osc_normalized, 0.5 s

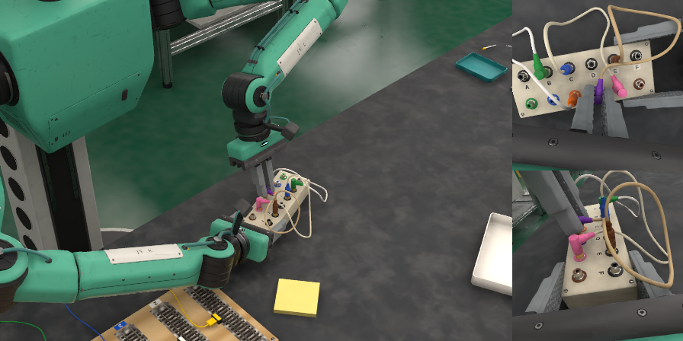R 518 95 31, -26 92 -30, 96 28 0, 70. L 488 135 71, 26 -2 -97, -7 -100 0, 9. Camera 1299 -753 1103, -53 56 -63, 73 68 0

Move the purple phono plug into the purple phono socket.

[-0.003, 0.001, 0.002, 0.000, 0.000, 0.000, -0.08, 0.000, -0.003, -0.115, 0.000, 0.000, 0.000, 0.99]
